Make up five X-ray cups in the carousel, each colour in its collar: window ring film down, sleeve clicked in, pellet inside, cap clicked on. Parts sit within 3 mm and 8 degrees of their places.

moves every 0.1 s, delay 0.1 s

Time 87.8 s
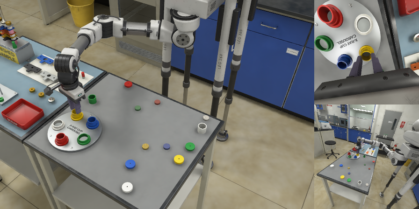C543 R414733486500600500425500567022e435686573

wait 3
R500503500
R500506500
R500509500
R500512500
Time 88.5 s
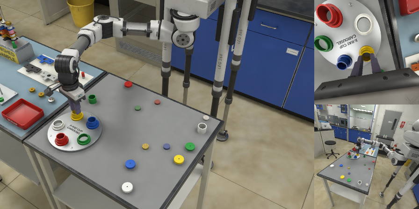C543 R414733486500600500425500567022e435687573

R500515500
R500517500
R500517500
R500517500
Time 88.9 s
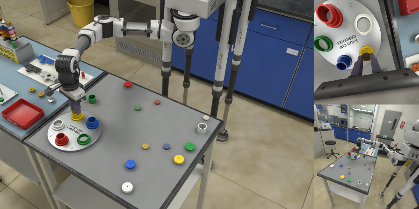C543 R414734486499600499425500567022e435687573

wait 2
R500506500
R501497502501500499526
R504494509
R508494518e501503520
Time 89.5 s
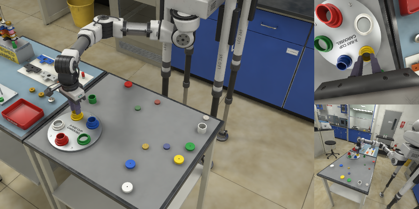C543 R414733486500600500425500567022e435686574

R514497530e502503530
R518499538e505502541
R519499543e508501545
R519500541e509503541
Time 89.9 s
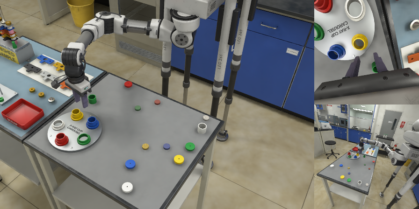C543 R420732500500600500425500567048e437687590

R515503532e508506532
R510505521e506505521
R504505511
hold
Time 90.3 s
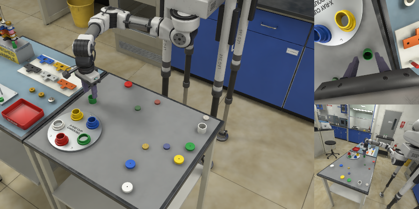C543 R425733512500600500425500567048e440689600

hold
hold
R500509500
R500516500
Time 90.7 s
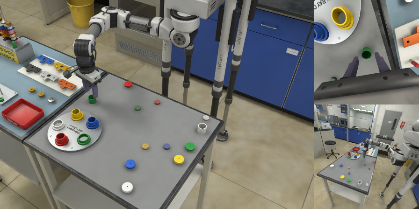C543 R425734512500600500425500567048e440690600

R500515499
R500509499500500500482
R501504500
R500502500
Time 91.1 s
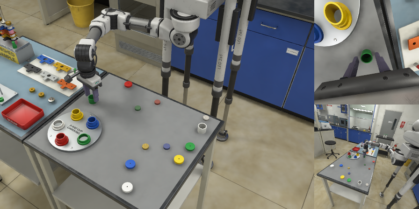C543 R425739512500600500425500567048e440692601

R500501500
hold
hold
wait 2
R500494500
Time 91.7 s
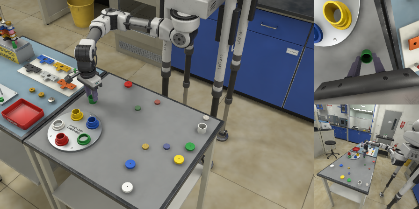C543 R425739512500600500425500567033e440692601

R500488498
R500480489
R500475477
R500478465
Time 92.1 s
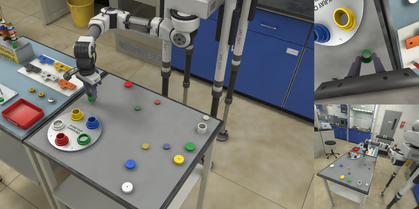C543 R425731507500600500425500567033e438688595

R500485456
R500491451
R500493450
R500494451
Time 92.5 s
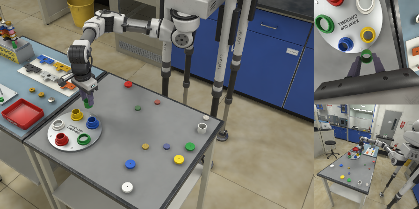C543 R426726487501600501425500567033e435683576

R500495451
R500495451
R500496451499500501500
R500500454
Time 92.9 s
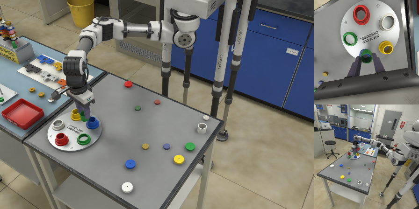C543 R426724467501600501425500567033e437681555

R500506459
R500511472
R500514486
R499510496
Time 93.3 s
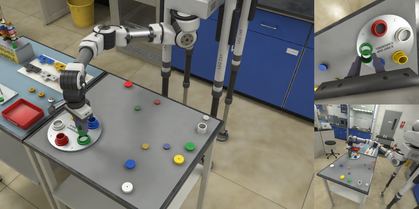C543 R427728454500600500425500567033e440682543

hold
hold
hold
R500503500
R500507500
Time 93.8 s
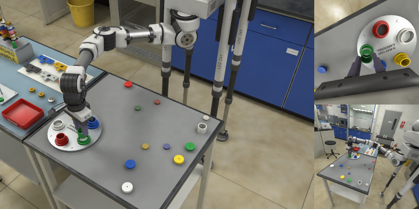C543 R426729454500600500425500567033e440683543

R500508500
R500507500
R500507500
R500509500
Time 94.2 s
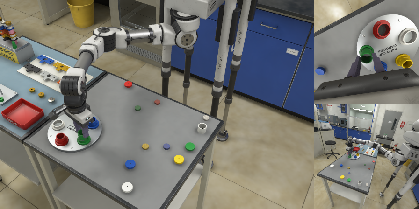C543 R427732454500600500425500567033e440685543

R500508500
R500507500
hold
hold
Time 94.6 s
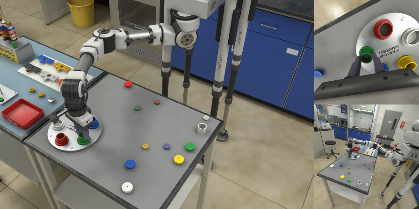C543 R427736454500600500425500567033e440686543

hold
R499500500500500500510
R499500500500500500508
R500500500
hold
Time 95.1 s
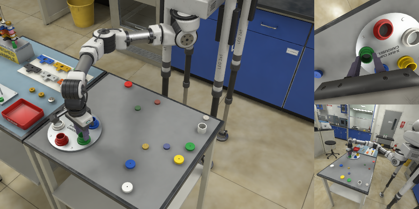C543 R426736454500600500425500567043e440686543

R500497500
R500492501
R500490500
R500493500
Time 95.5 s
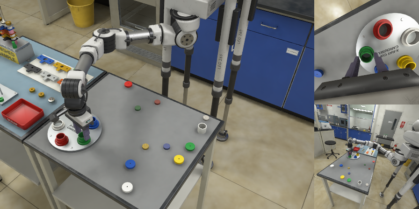C543 R426733454500600500425500567041e440685543

R500497500500500500481
R500501500
hold
hold
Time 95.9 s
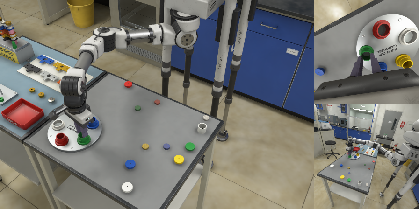C543 R426732454500600500425500567022e440685543

R500501500
hold
hold
R500503500
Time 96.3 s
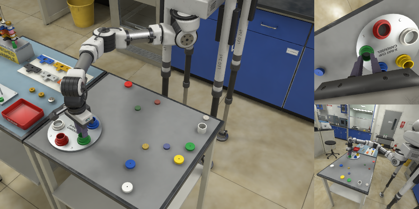C543 R426733454500600500425500567022e440685543

R500506500
R500509500
R500512500
R500515500
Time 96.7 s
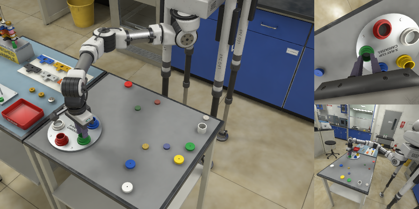C543 R427734454500600499425500567022e440685543

R500517500
hold
hold
R500506500
R501497500501500499525
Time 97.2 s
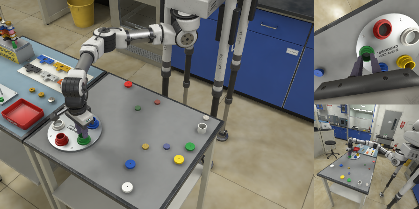C543 R427734454500600499425500567022e440685543

R510495502
R522495503
R536497505
R547499505
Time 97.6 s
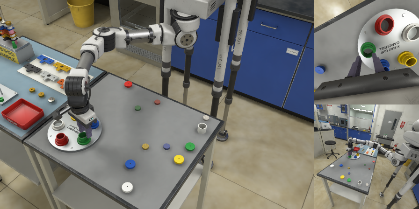C543 R433732455500600500425500567046e439684545

R554499506e498504506
R556499507e499503502
R556500508
R556499507
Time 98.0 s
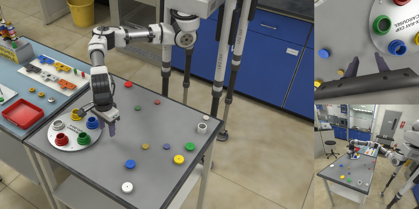C543 R455732458500600500425500567047e439685546

R556499507
R557499507
R557499507
R556499507
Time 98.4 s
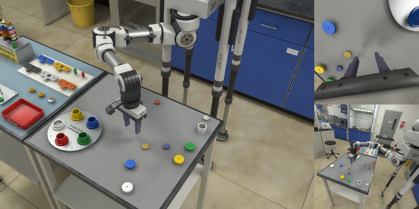C543 R479731461499600500425500567047e440683542

R556500507
R556500507
R556499507
R556499507
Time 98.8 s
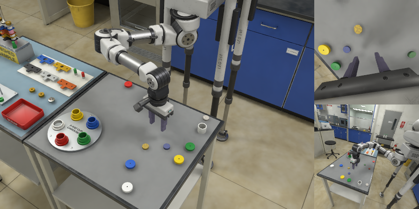C543 R503731465499600500425500567047e445681531

R556499507
R556500507500500499500
R554501507
R550502507
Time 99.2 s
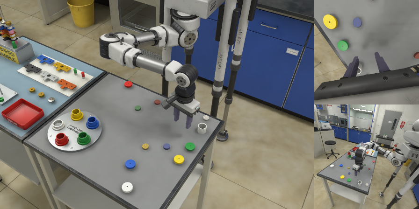C543 R527731468499600500426500567047e454679518

R538504505
R525506503
R511505501
hold
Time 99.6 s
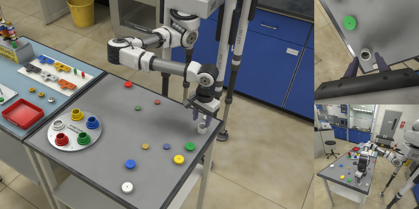C543 R541733470500600500425500567047e460678510

R500500500
R500500500
R500502500
R500508500
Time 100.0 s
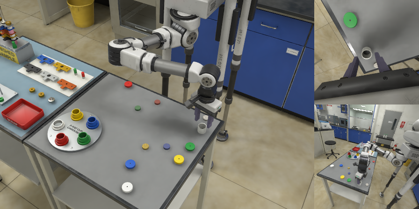C543 R541733470500600500425500567047e460679510

R500514500
R500514500
R500510500500500500483
hold
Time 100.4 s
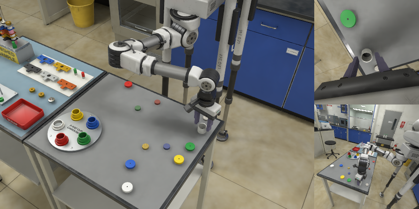C543 R541738470500600500426500567047e460681510

R500502500
hold
hold
hold
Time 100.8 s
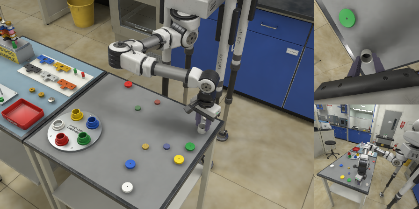C543 R541739470500600500426500567033e460681510

hold
R500500500500500500497
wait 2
R500494500
R497488500
R483483500
R466481501
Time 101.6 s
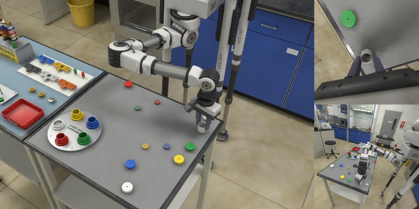C543 R540736470500600500425500567033e458679512

R453485501e474503533
R447492502e473505538
R444496502e475504540
R443496502e478503540
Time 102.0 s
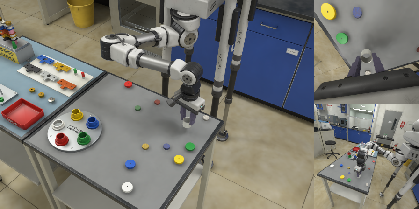C543 R520730470500600500425500567033e447680528

R443497501e481506538
R443498501
R443497501
R444497502
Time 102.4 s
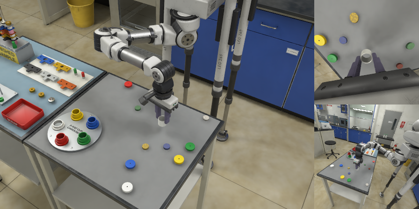C543 R496729471500600500425500567033e440683544

R444497502
R443497501
R443496501
R443497501
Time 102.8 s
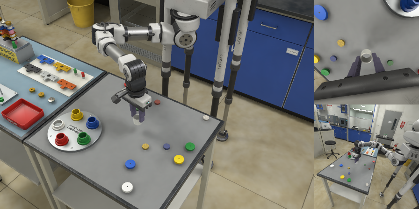C543 R471728471501600500425500567033e437684555

R443497502
R443497502
R443496502
R444496501500500501500
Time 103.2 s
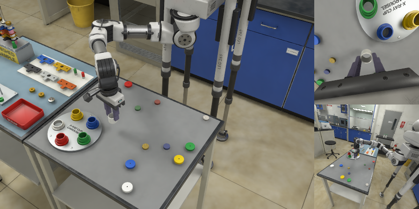C543 R447726472501600500425501567033e436684560

R444497501
R443497501
R443497502
R444497502
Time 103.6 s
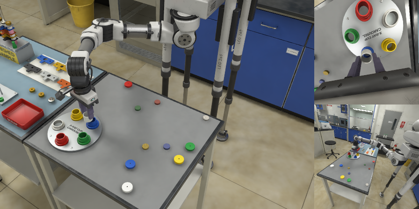C543 R423725472501600500425501567033e436683559

R446500501
R450504500
R464510500
R479514500500500502500
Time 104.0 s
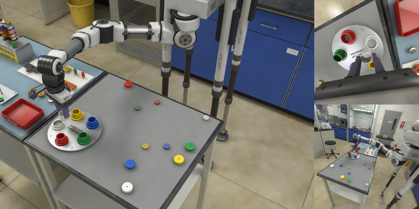C543 R401726472502600500426501567033e437683553

R492510499
hold
hold
R500500500
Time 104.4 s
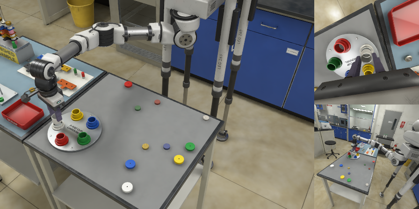C543 R398729472500600500425500567033e437684553

R499501500
R499504500
R500507500
R500508500
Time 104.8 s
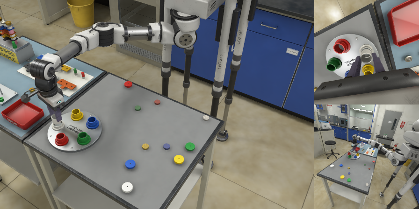C543 R398730472500600500425500567033e437685553

R500507500
R500507500
R500508500
R500508500
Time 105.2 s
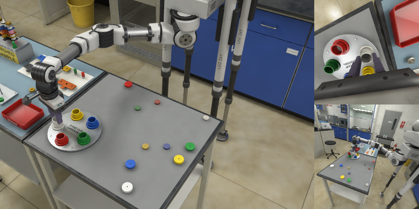C543 R398734472500600500426500567033e437686553

R500506499
R501503499
hold
R500501500
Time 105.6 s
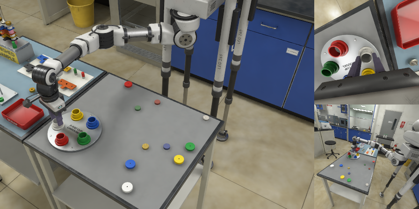C543 R398736472500600500425500567033e437687553

hold
R500501500500500500508
hold
hold
hold
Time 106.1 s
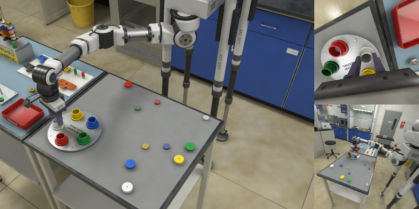C543 R398736472500600500425500567041e437687553

R500499500
R500494500
R500490500
R500491500
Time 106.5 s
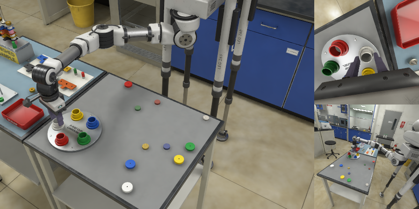C543 R398734472500600500425500567041e437686553

R500494500500500500481
R500499500
R500502500
hold
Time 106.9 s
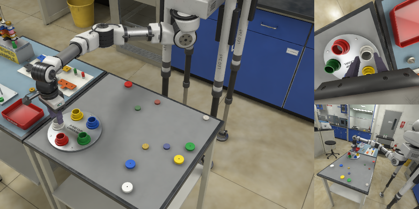C543 R398733472500600500425500567029e437686553

hold
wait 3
R500503500
R500506500
R500509500
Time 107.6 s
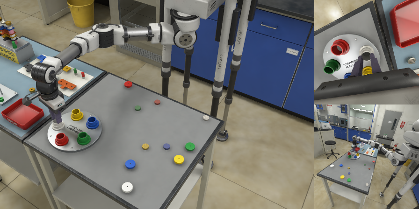C543 R398734472500600500425500567022e437686553

R500512500
R499515500
R499517500
hold
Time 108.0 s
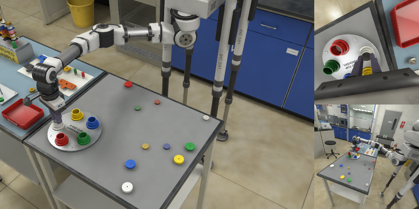C543 R398734472499600499425500567022e437687553

hold
R500506499
R501496500501500499518
R507492502
R516489506
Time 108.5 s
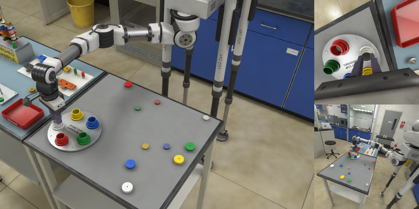C543 R398733472501600500425500567022e437686554

R529492510e496502523
R540497514e496504531
R547500516
R549501518
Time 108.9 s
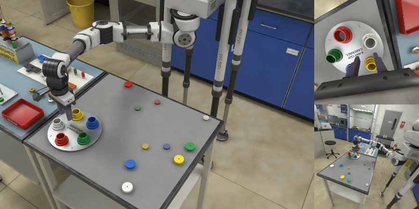C543 R412730477499600500425500567040e435686565

R550501518
R551502518
R551502518
R551502518
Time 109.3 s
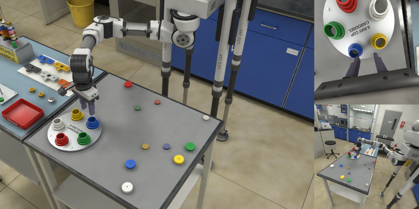C543 R433731485499600500425499567040e435687575

R550502517e502489517
R550502517500500498500e503484514
R550501518e502491512
R550502518
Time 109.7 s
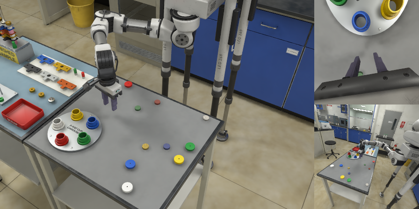C543 R453731493499600500425500567040e436683582

R548505516
R543508515
R531511511
R518512506
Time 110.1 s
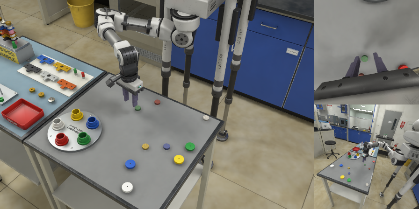C543 R472733500499600499425500567040e436683583

R508508502
hold
hold
hold
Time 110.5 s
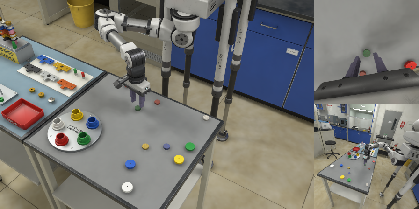C543 R475736501500600500425500567040e436684582

R500506500
R500511501
R500513501
R500511500
